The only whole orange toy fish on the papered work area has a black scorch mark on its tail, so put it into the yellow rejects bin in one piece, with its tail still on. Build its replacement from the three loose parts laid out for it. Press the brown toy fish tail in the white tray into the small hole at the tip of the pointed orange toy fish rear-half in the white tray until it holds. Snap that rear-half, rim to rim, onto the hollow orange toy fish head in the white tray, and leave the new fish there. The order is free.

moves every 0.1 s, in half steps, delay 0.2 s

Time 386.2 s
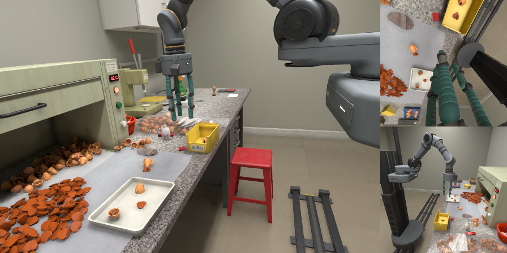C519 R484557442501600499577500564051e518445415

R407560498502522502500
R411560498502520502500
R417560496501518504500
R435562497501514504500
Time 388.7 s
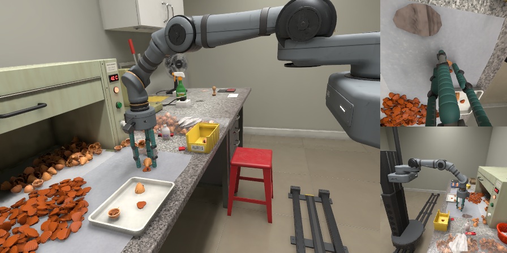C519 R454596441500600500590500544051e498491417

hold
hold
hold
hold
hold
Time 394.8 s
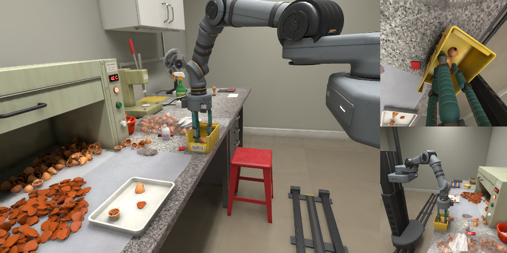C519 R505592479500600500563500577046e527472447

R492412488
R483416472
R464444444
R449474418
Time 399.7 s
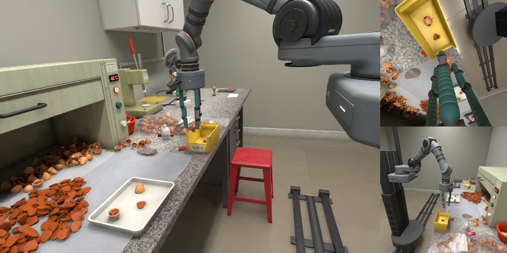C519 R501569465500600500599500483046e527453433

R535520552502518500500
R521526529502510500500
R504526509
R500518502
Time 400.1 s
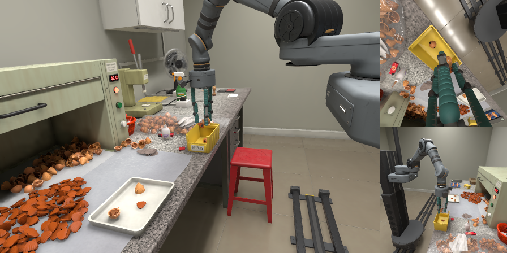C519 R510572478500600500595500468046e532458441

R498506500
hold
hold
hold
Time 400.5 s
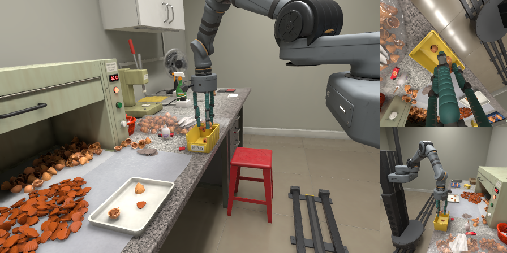C519 R510575478500600500594500467046e532459442

R500510500
R500522500
R498534500
R498544500498500500500
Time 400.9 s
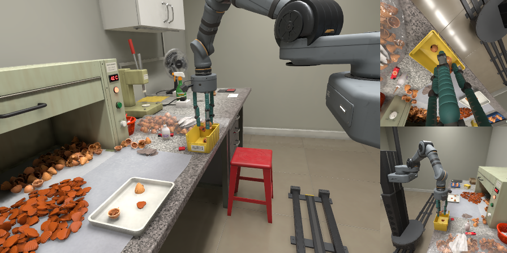C519 R510576478500600501594500467046e531461442

R498548500
R500548500
R500542500
R500536500
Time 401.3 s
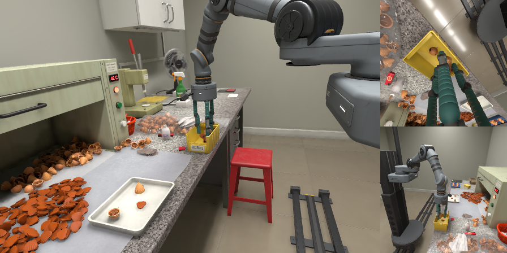C519 R510586478500600499594500467046e529468445

R500526502
R500516500
R500506500
hold
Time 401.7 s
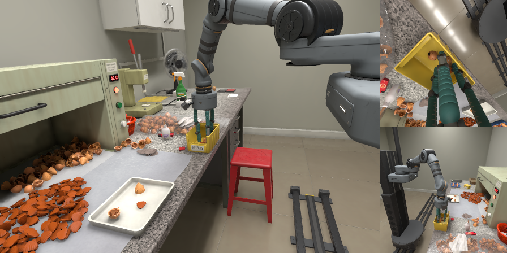C519 R510593478500600500594500467046e529473447

hold
R500500500500500500509
hold
hold
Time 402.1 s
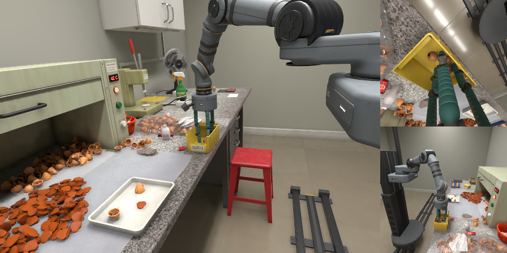C519 R510594478500600500594500467047e529473447

hold
hold
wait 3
R500486500
R500468500
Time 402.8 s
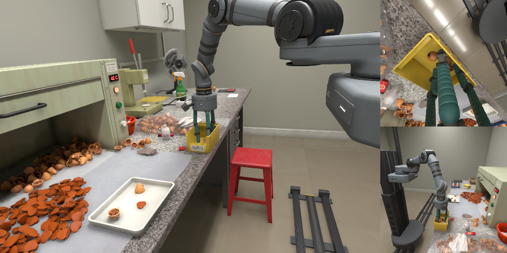C519 R510594478500600500594500467055e529473447

R500442500
R499422496
R491412486
R481416472
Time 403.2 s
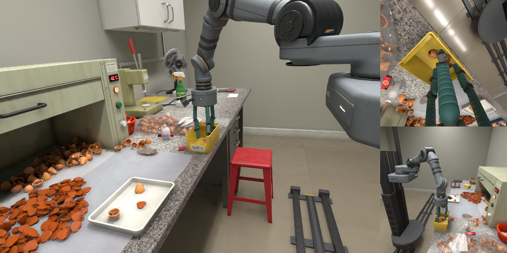C519 R510584478500600500594500467055e530464444

R462442445
R443474419
R433496407500496498500
R433502405500490498500
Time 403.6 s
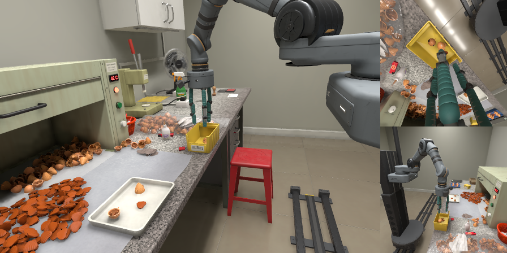C519 R504569469499600500594501467055e527453433

R435508407498476500500
R437512408498464500500
R437514408500456500500
R435514407500452500500
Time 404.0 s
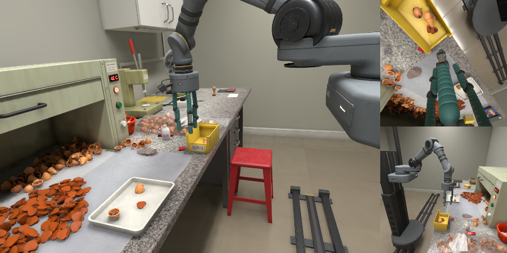C519 R488570446500600500599500484055e516452419

R435514407498450500500
R435516407498452500500
R435516407500452502500
R437516408500452502500
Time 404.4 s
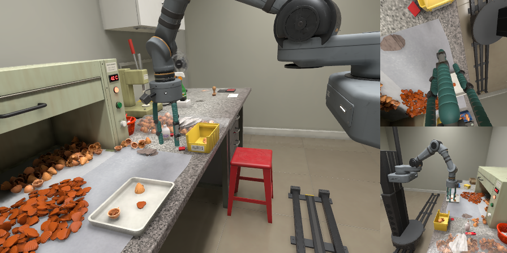C519 R475573428501600500599499516055e506455406

R436514410500452502500
R440518415500454500500
R451532431498464500500
R465544450498474502500
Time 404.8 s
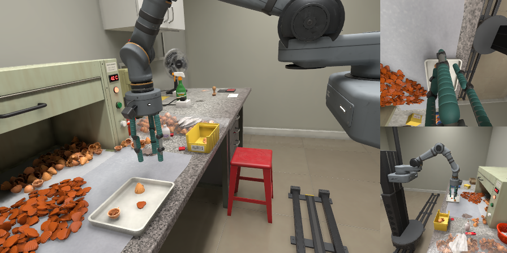C519 R460577406501600501584499554055e497460393

R482542476500486502500
R495532495500496502500
R500518502
R500506502
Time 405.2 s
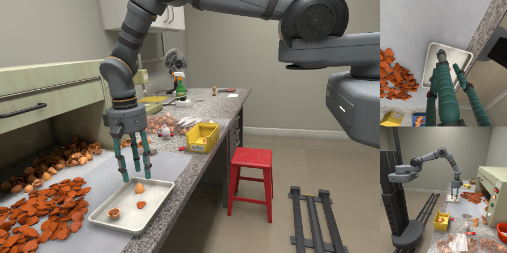C519 R455585399501600500576499565055e492468389

hold
hold
hold
R500510500500500500487
R500520500
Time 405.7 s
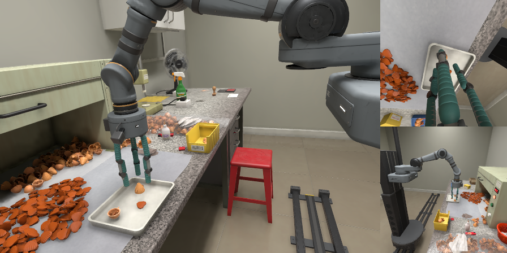C519 R455587399500600500577500564055e492468389

R500528500
R500532502500498502500
R500530502
R500520500
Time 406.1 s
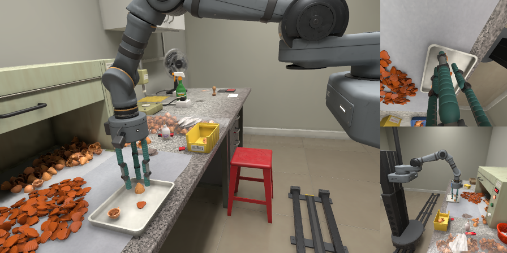C519 R455593400500600500576500565042e491473390

R500510500
hold
R500500500
hold
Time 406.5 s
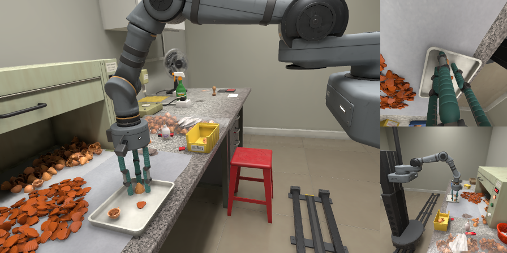C519 R455595400500600500576500565042e490475390

R500500500500500500482
hold
hold
R500502500
hold
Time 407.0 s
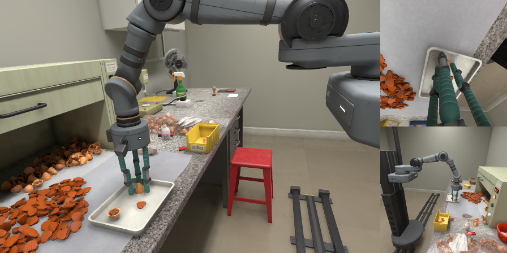C519 R455595400500600500576500565030e490475390

hold
R500502500500500500495
hold
hold
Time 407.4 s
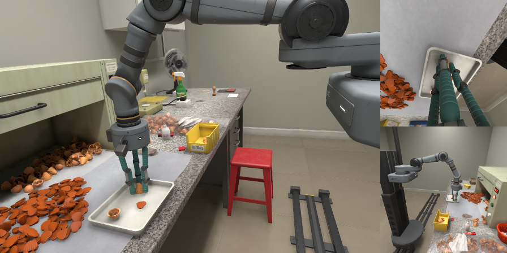C519 R455595400500600500576500565028e490475390

hold
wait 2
R500488500
R498472498
R495454485
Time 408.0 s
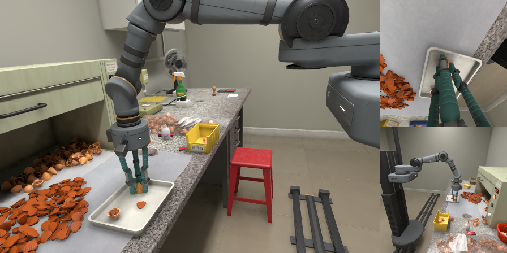C519 R455595400500600500576500565027e490474390

R490446467
R477462442
R469488422500502498500
R464504413
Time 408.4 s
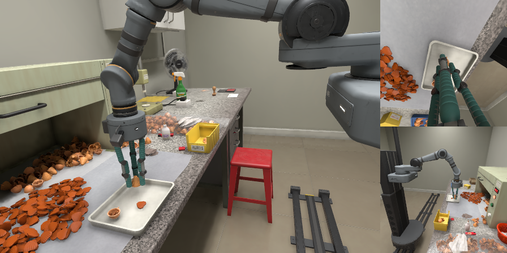C519 R453585395499600500576501565027e491467384

R467506420
R477504440
R485502462
R493502484
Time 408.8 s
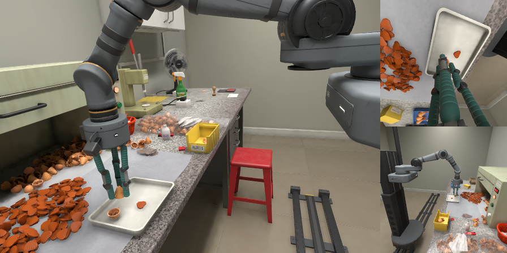C519 R446586377500600500577499564027e488471372

R497502495
hold
hold
hold
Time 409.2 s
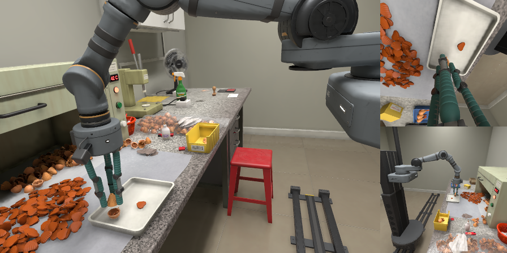C519 R445586374500600500577500564027e488472371

R501506494
R500514488
R500518488
R500518492
R501516496
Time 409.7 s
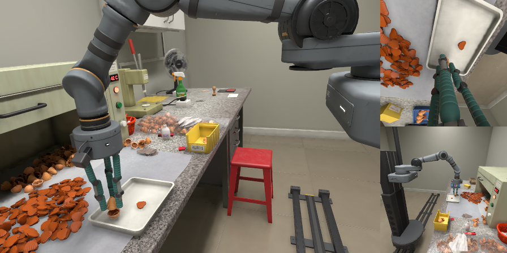C519 R445588372500600500577500564027e487473370

R500514498
R500512500
R502514500
R502518500
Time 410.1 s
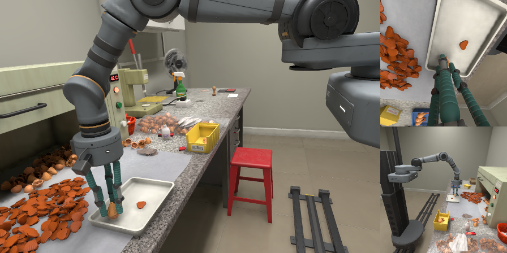C519 R445591371500600500576500564027e487476369

R502520500
R502522500
hold
hold
R502512498
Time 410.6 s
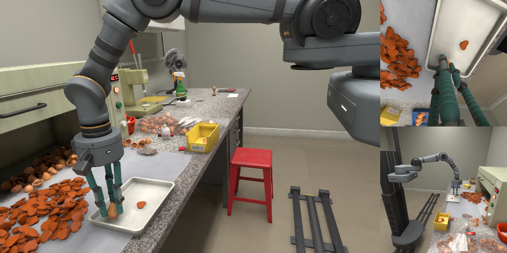C519 R445591372499600500577501564027e487476369

R502502498
R502494500
R502486500
R500486500
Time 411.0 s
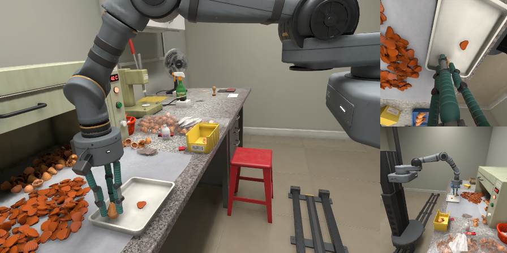C519 R445591371500600500576500564027e487475369

hold
hold
hold
hold
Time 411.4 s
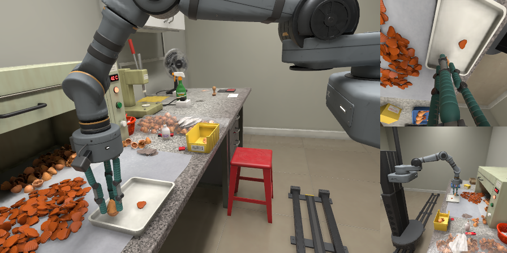C519 R445589371500600500577500564027e487474369

R500504500
R500508500
R500510500
R500508500
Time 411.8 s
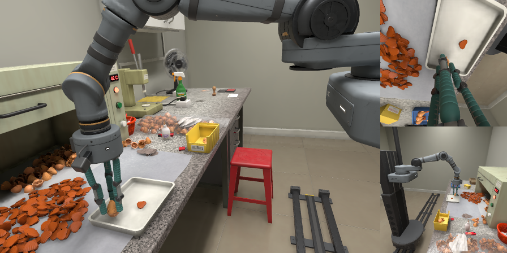C519 R445590371500600500577500564027e487474369

hold
R500502500
hold
hold
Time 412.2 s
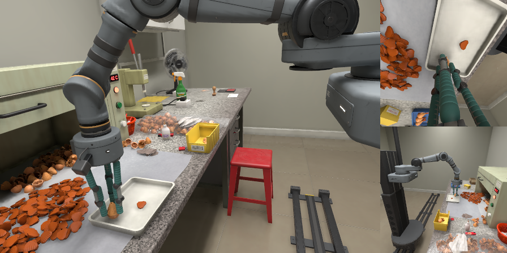C519 R445591371500600500577500564027e487475369

R500500500500500500512
hold
hold
hold
hold
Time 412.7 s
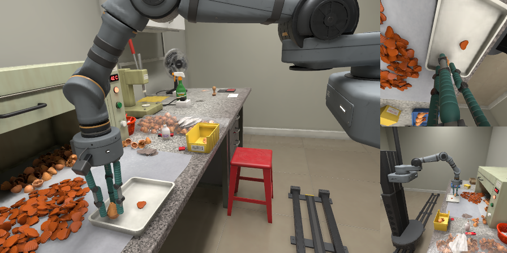C519 R445591371500600500577500564038e487475369

hold
R500490500
R502476500500502500500
R505462503499510506500
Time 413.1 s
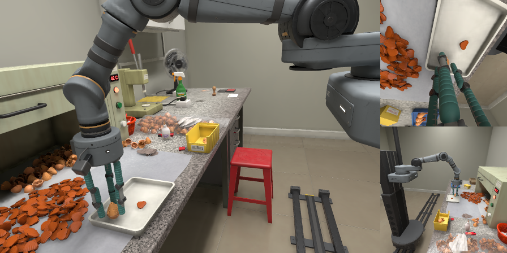C519 R445591371500600500577500564040e487475369

R509458508498520512500
R516468513496536522500
R522480515495548527500
R520490514496540522500
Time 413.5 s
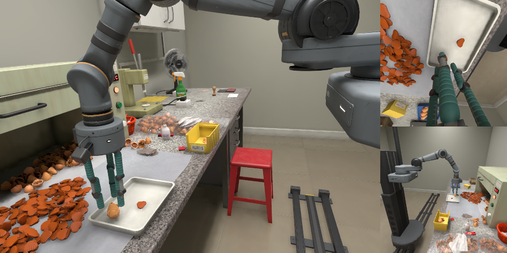C519 R446583373493600499583506555040e491463371

R513496509497528516500
R507500505498522512500
R507500507498520512500
R511500508498520512500
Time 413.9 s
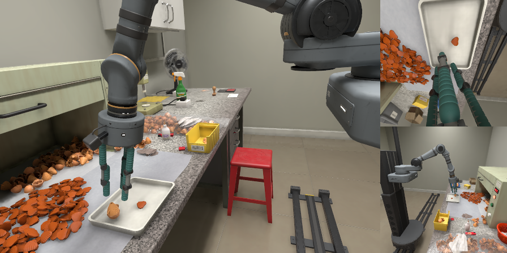C519 R450581375477597500593522530040e495456372

R516500513497526514500
R518500514496536520500
R520498512495542525500
R524500515494548529500
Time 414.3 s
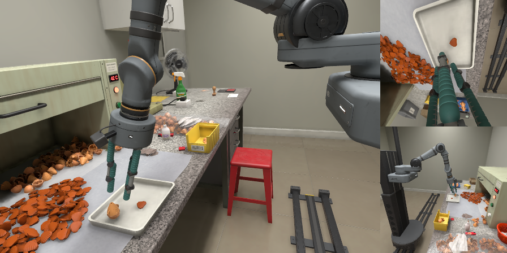C519 R453581378465593506594535507040e498456375

R525506517494550529500
R520526514496540522500
R509542508497526514500
R504540503
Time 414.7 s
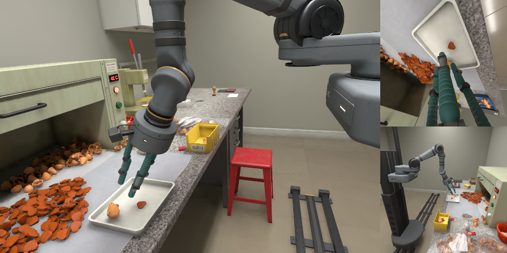C519 R458582381451586515583551478040e499461371

R502528500502502502500
R500514500
R500504498500500500500
hold
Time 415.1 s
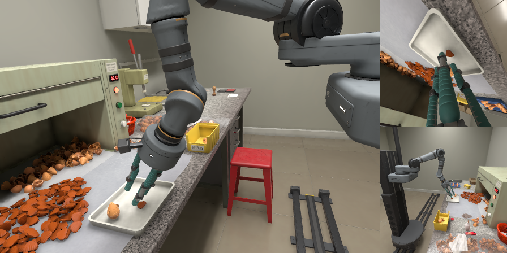C519 R459589382449584519579555471040e496468368

hold
hold
R500510502
R501520504
R501520504
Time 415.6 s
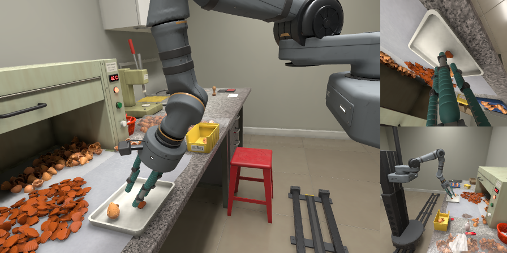C519 R459589382449584519579555471040e496469368

R500516502
hold
R500502500
hold
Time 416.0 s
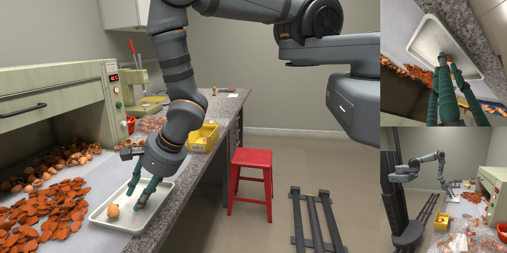C519 R459593383449584519578555471040e495472369

hold
R502504498500500500491
hold
hold
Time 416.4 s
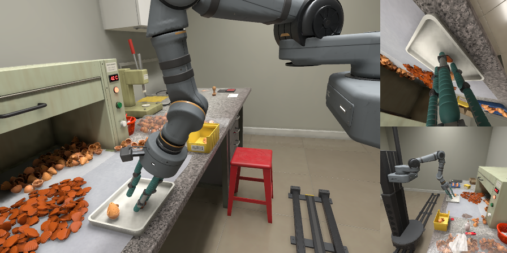C519 R459593383449584519578555471040e495472368

hold
R502504500498500498500
hold
hold
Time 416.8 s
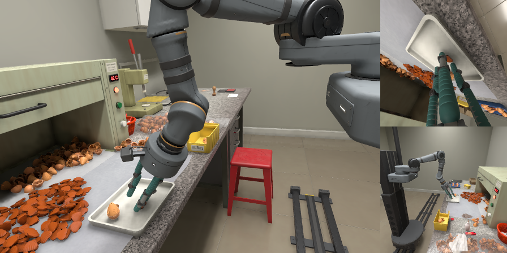C519 R459593383449584519579555471034e495472368

hold
hold
hold
R500490500
R500480500504496499500
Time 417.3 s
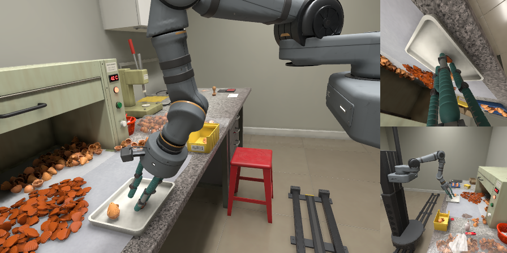C519 R459593383449584519579554471033e495472369

R499474496517482497500
R502476492529466496500
R500478488538454493500
R500482488544450493500
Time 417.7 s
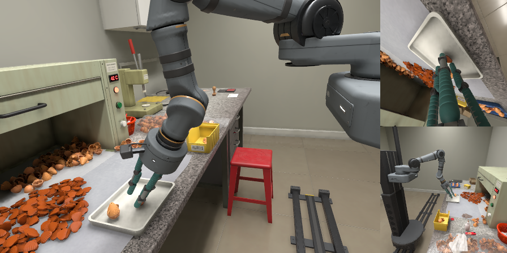C519 R459589382448583521582555483033e496468366

R500484488546448493500
R501486486544448493500
R501488486544448493500
R500488488546448493500
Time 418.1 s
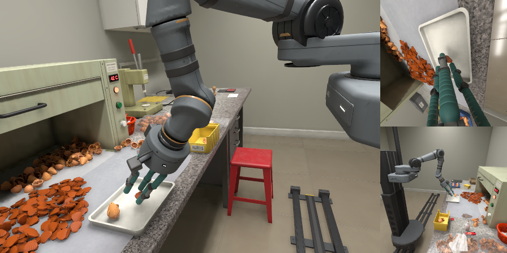C519 R460585379444578526581548533033e496469358

R500488488546446493500
R499488485547448491500
R498490487547450491500
R496492487549452489500
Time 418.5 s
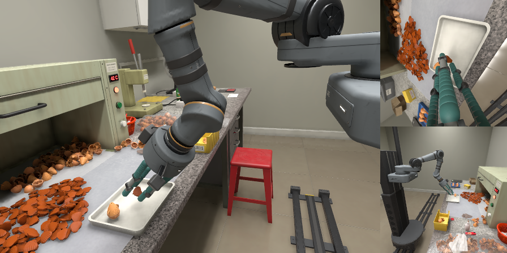C519 R460582377437572528561524575033e496471351

R495494487551452490500
R494496489551454490500
R494498491553458488500
R490500490555460489500
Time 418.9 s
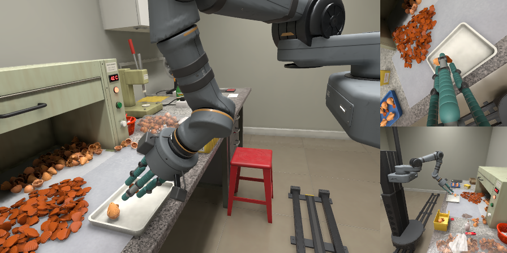C519 R459581373431567529528488595033e496475345

R488500487555460489500
R490500488556460487500
R490502490558460487500
R487504491557460489500
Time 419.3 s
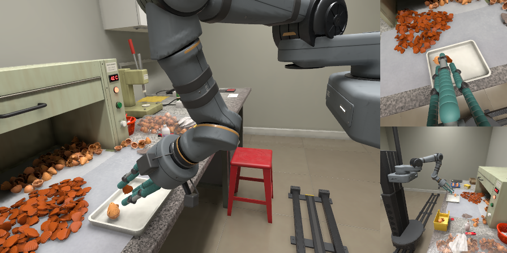C519 R456580371427560533496448585033e495480338

R487504491555460489500
R487504493553462488500
R487508495549466491500
R486512499540472492500
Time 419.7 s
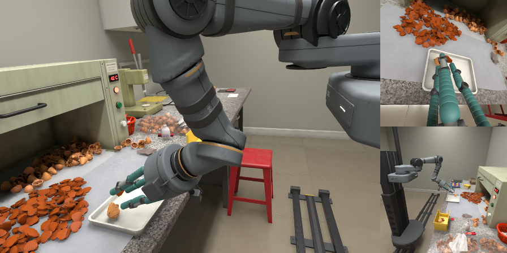C519 R453581369421551534466418545033e495488334

R487510502528480493500
R491508504517488495500
R495504503509494498500
hold
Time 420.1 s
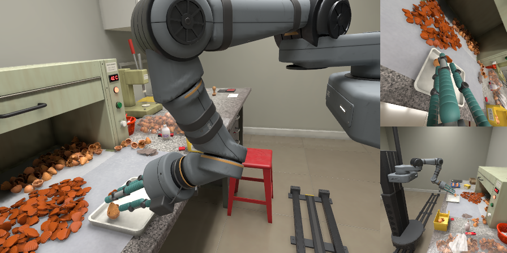C519 R451583369418547532457412520033e494493336

hold
R500500500500500500500
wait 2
R498506500
R494510501500498502500
R494510501
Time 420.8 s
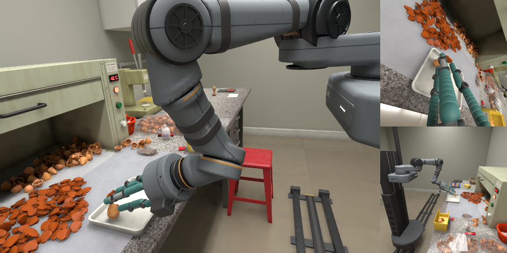C519 R450584369418547532456412517033e494494336

R498510500
R500508498
R500506498
R500506500
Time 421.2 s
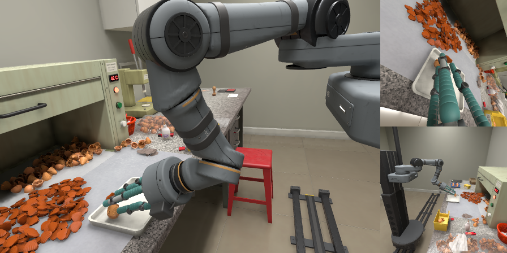C519 R450586369417546532457411517033e493496337

R500508500
R498510500
R498512500
hold
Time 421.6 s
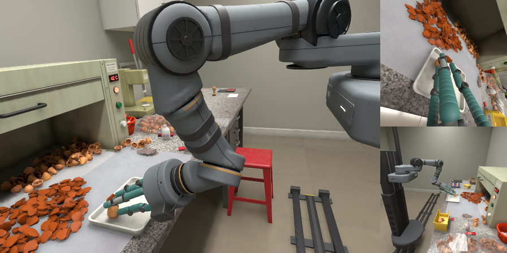C519 R450586369417545532458411517033e494497337

hold
R500504500
R500498500
R500492502
